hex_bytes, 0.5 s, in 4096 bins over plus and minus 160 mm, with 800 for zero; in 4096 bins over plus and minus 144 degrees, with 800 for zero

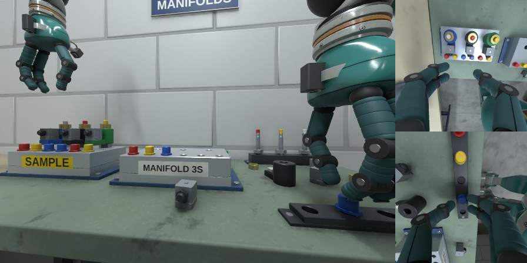R 172 54 152, -1 100 0, -10 0 -99, 21, tips 0 -20 145, 12 19 147, -12 19 147. L -357 -114 318, 1 100 1, 99 -1 -10, 44, tips 0 32 146, 12 -30 147, -12 -30 147. Base. Head 6 0. Camera 104, 0 0 100, 100 0 0

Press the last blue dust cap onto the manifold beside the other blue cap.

8017FD8B8800800800FFF80086780080078C7FC80078C7FB800800800800800800A4F800800800800800800800800800800800800800800
